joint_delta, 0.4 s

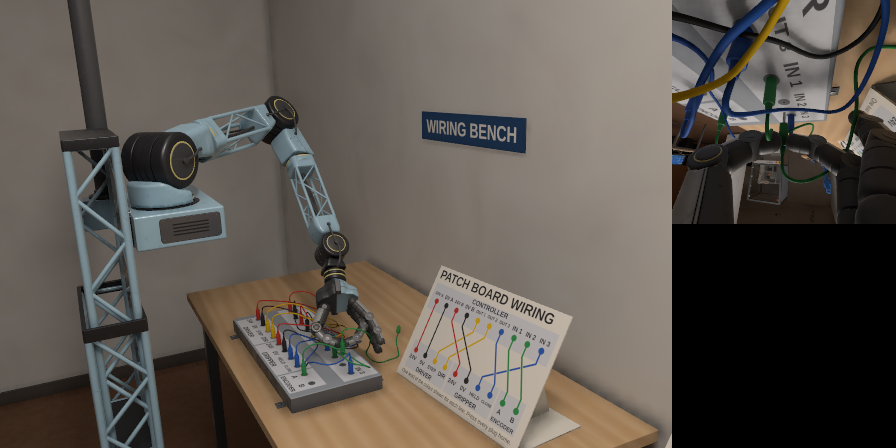R joints -41 81 -39 125 23 13 16, 426 -188 95, -23 -68 -70, 95 -32 -1, 4, tips 0 -15 159, 30 93 177, 0 12 160, -30 93 177. Torso joints 744. Base. Camera -149 -1488 765, 39 89 -24, 91 -41 -5

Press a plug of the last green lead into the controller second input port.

R506502509494502496500496t500510494i500500500m500487493r500500501 B500500500
